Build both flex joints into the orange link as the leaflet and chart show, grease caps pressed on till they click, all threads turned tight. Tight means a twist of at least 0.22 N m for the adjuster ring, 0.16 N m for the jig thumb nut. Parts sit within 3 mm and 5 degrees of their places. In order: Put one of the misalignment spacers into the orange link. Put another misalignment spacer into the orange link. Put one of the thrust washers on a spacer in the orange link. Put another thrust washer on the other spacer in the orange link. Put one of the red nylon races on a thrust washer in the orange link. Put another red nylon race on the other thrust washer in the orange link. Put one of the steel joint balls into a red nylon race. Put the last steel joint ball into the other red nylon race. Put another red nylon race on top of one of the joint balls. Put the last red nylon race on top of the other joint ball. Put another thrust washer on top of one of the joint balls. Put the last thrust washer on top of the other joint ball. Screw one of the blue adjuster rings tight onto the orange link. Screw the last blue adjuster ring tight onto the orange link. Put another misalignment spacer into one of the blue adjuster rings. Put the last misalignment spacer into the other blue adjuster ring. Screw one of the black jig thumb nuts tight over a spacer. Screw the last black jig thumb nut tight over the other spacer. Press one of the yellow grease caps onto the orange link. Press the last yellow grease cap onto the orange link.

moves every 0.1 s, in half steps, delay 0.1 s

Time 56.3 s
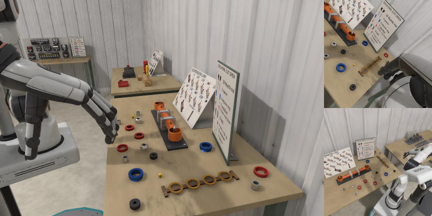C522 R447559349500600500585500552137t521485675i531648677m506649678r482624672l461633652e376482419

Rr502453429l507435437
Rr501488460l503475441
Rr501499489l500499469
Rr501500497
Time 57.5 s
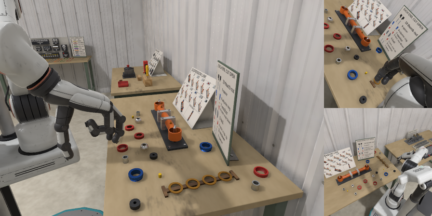C522 R451576372500600499573501569092t522509677i534620678m509624678r486557594l470555585e374481427

R514568597502476499500t500511500i500488500m500488500
R514568597501476497500t500510500i500488500m500488500
R514568597501476497500t500510500i500488500m500488500
R516568594502476499500t500509500i500495500m500488500
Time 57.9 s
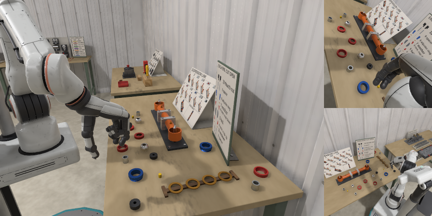C522 R454590391499600499561501579065t522522677i534606678m509610678r486557594l470555585e374481429

R516568594504476499500t500509500i500496500m500495500
R516568596503476497500t500503500m500496500
R514568597501476497500t500503500
R514566590501478497500t500501500i500499500r500500499
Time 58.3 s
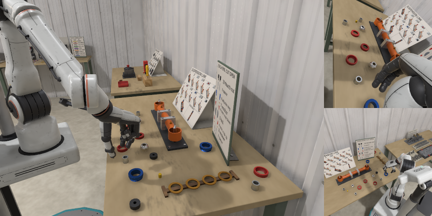C522 R458607414499600499542502591049t522530677i534600678m509601678r486557594l470555585e380482428

R514560582503480497500t500506499i500497499m500497499r500500497l500500498
R509544563503484497500t500502500i500501500m500499500r500500499l500500499
R507526538503490497500i500501500r500500501
R503510516m500501500r500500501l500500501
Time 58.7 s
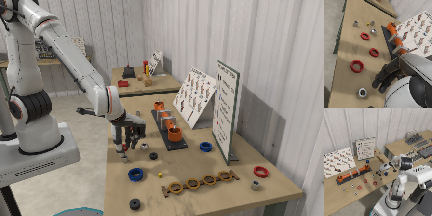C522 R460617427499600499531501595045t522534676i534599678m509599678r486557593l470555584e386483427

hold
hold
Rl501500500
R497502503
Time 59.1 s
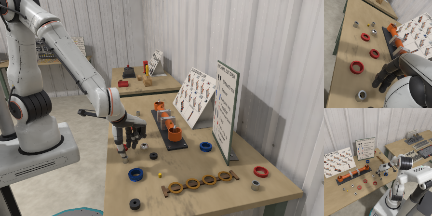C522 R460618428500600500531500595046t521533677i534600678m509600678r486557594l470555584e387483427

R492510507
R485520512
R480532515
R480538515
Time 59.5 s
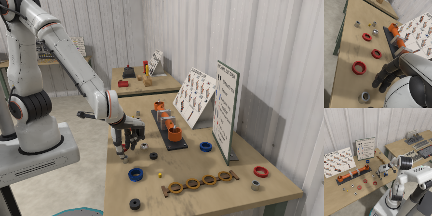C522 R458621430500600500531500595046t521533677i534600678m509600678r486557594l470555584e388483427

R487542511
R493542505
R498530501
R500518500
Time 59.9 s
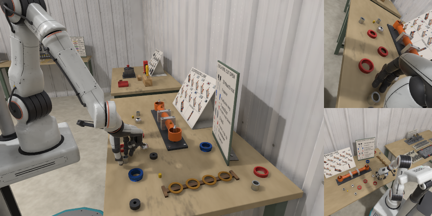C522 R456631432500600500531500595046t521533677i534600678m509600678r486557594l470555584e393485425

R500514500
R500510500
hold
Rt499500500
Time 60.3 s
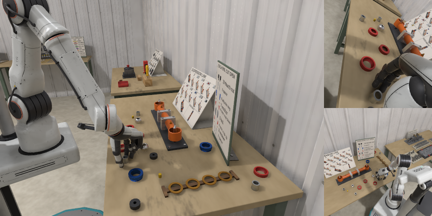C522 R456633432500600500531500595046t522533676i534600678m509600678r486557594l470555584e395486424

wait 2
R497494499
R497486499
hold
R500494500
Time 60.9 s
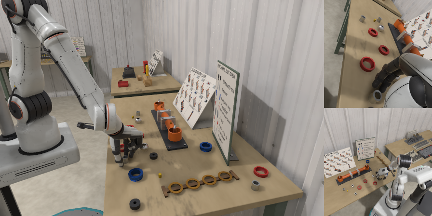C522 R456631432500600500531500595046t521533676i534600678m509600678r486557594l470555584e394485424

hold
hold
R498500501t500502500i500498500m500498500
Rt500504500i500496500m500496500
Rt500504500i500496500
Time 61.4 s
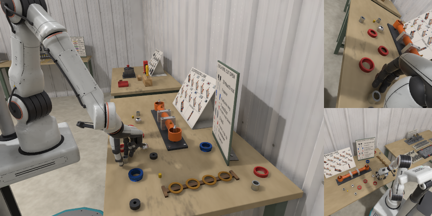C522 R456631432500600500531500595045t521533676i534600678m509599677r486557594l470555584e393485424

Rt500504500i500496500m500496500
Rt500504500i500496500m500496500
Ri500496500m500496500
Rt500504500i500496500m500496500
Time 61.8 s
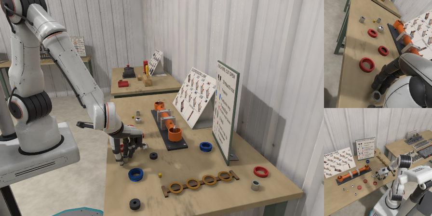C522 R456631432500600500531500595033t521539676i534593678m509593678r486557594l470555584e394485424

Rt500504500i500496500m500496500
Rt500504500i500496500m500496500
Rt500504500i500496500m500496500
Rt500504500i500495500m500496500
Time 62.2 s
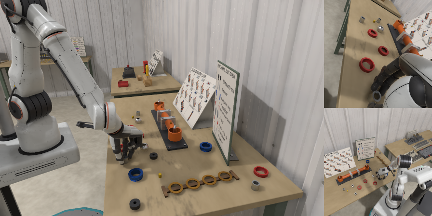C522 R456631432500600500531500595024t522543676i534589678m509589678r486557594l470555584e394485424

Rt500504500i500495500m500496500
Rt500499500i500498500m500499500
Rt500503499m500499499r500500499
Rt500508498i499498499m500498499r500500496l500501497
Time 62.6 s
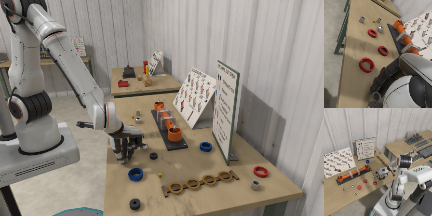C522 R456631432500600500531500595019t522545677i534585678m509586678r486557594l470555584e393485424

Rt501512497i499496498m500496498l501500496
Rr500500496l501501496
Ri499494498m500495498r500500496l501501496
Rr500500496
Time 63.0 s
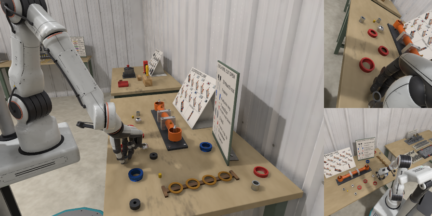C522 R456631432500600500531500595017t522548676i534585678m509586677r486557590l470556581e394485424

Rr500501496l500501497
Rr500501496l500501497
R500496500
R501480502r499501496l500501497
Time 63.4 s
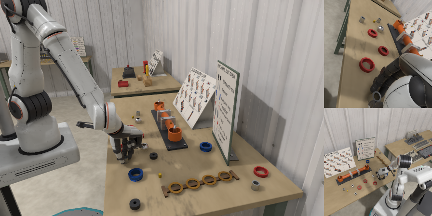C522 R456631432500600500531500595016t522548676i534585678m509585677r486558584l470558576e394485424

R501460504
R503450516500504500500
R509450531500508500500t500510497r500502498l500501499
R517460562498514501500
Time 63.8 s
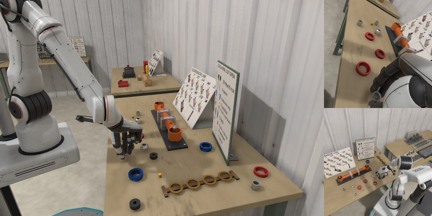C522 R457622434500600500533500594016t522548676i534585678m509585677r486558581l469559573e385482429

R524474589500522500500
R531480608500526500500
R533480613502526499500
R532480618501528497500
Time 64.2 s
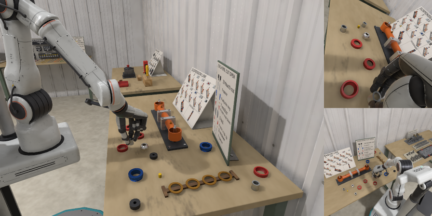C522 R462617451499600499546502589016t522548676i534585678m509585677r486560580l469560573e379481434

R531480614502528495500
R531480614502528495500
R532480612503526497500
R528480600503522497500
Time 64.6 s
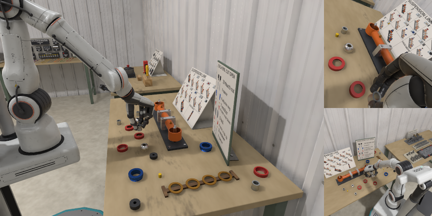C522 R470613480498600498566502576016t522548676i534585678m509585677r486560580l469560573e377481438

R524482587503520497500
R521484573503518497500
R518484566503516497500
R516486558503514497500
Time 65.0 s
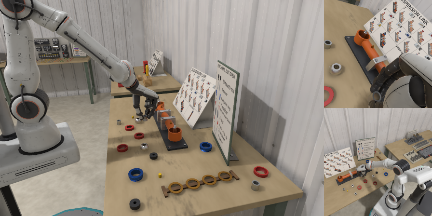C522 R474610496498600499575502566016t522548676i534585678m509585677r486560580l469560573e379481440

R514488554501512497500
R514488552501512497500
R514488552501512497500
R514490552501512497500
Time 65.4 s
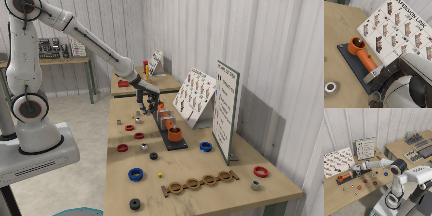C522 R478607510499600499582501557016t522548676i534585678m509585677r486560580l469560573e384482445

R514490552502512499500
R515490556502514499500
R518488566501516497500
R522488577501518497500
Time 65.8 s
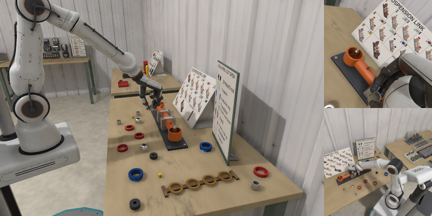C522 R482606523499600500587501549016t522548676i534585678m509585677r486560580l469560573e388484451

R528484594500522500500
R531484608500526500500
R532484612501526497500
R528486600501524497500
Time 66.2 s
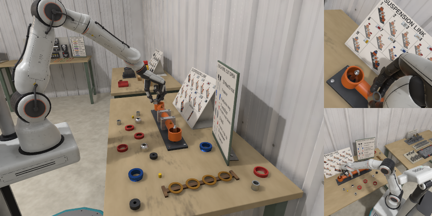C522 R488603545499600499595501532016t522548676i534585678m509585677r486560580l469560573e397491466

R521490573501518497500
R513496549501512497500
R505498521
hold
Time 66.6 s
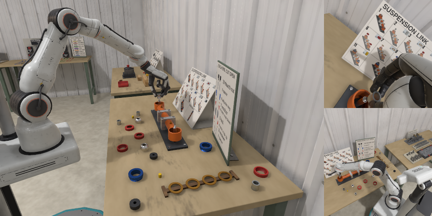C522 R492602559499600499598501521016t522548676i534585678m509585677r486560580l469560573e401496474

hold
hold
hold
hold
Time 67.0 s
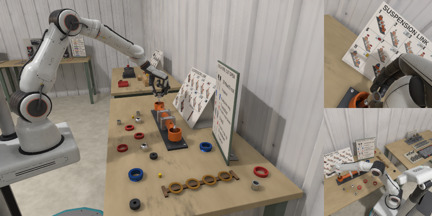C522 R492602560500600500598500521016t522548676i534585678m509585677r486560580l469560573e401496475

R501496496
hold
R501496496
hold
hold
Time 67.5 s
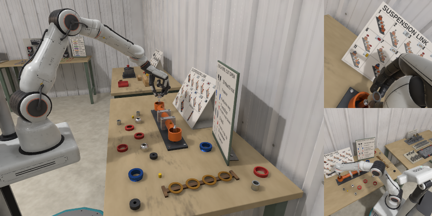C522 R493601559500600500598500521016t522548676i534585678m509585677r486560580l469560573e401496474

R497500497
R496508499
R494516502
R496524501
R498528501
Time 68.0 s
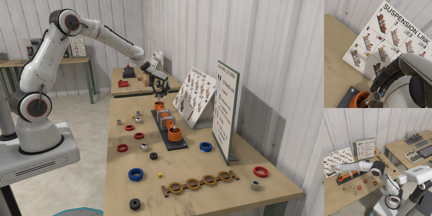C522 R492604560500600500598500521016t522548676i534585678m509585677r486560580l469560573e401497476

R499530498
R499530496
R499522496
R499514496
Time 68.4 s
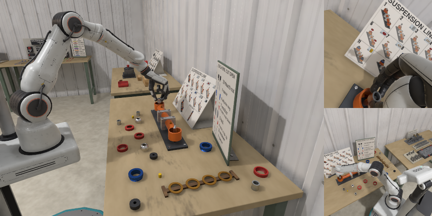C522 R492611560500600500598500521016t522548676i534585678m509585677r486560580l469560573e403499477

hold
R499500498
hold
hold
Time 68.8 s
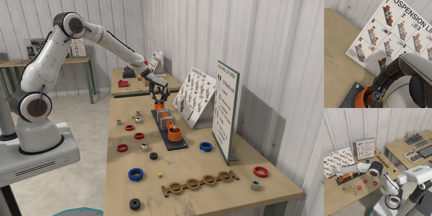C522 R492613560500600500598500521016t522548676i534585678m509585677r486560580l469560573e403499478

Rt500505499i500497499m500497499
Rt500501500i500499500m500499500
Rt500499500i500501500m500501500
Rt500499500i500502500m500502500
Rt500498500i500503500m500503500
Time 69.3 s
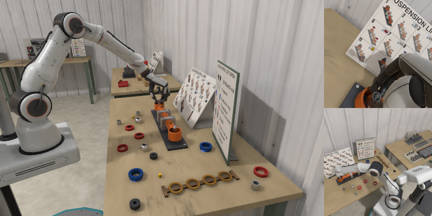C522 R492613560500600500598500521019t522546677i534586678m509586678r486560580l469560573e403499478

R499494498t500498500i500503500m500503500
R499478496t500492500i500509500m500508500r500500504l501497503
R496460495t500489500i500511500m500511500r500498505l500498504
R485452488500504500500i500509500r500497511l501497508
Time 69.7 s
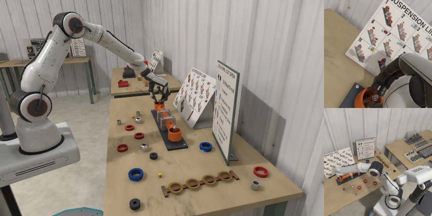C522 R492611560500600500598500521027t521543677i534591678m509591678r486560581l469559573e402499477

R469460479500508500500t500495500r500498508l500499505
R443482463500514500500r500500506
R418504448498518501500r500500503l501500502
R404518438498522501500r500500503l501500502
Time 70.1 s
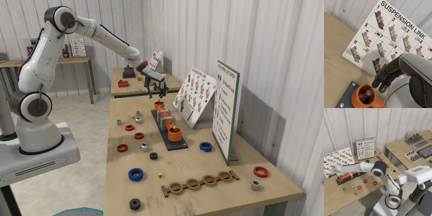C522 R485603556500600501599500515045t521534677i534600678m509600678r486557591l469556580e396493472

R397526434498524501500l501500502
R394528433499524503500l500500502
R394528431499524503500
R396528432497526503500l500499502
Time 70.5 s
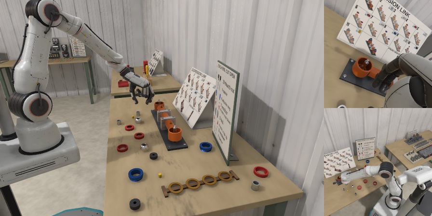C522 R463609542501600501600499497045t521533677i534600678m509600678r486557594l470556583e385487464

R394528431497526503500
R397528434497524503500
R404526436497522503500
R425522450497518503500
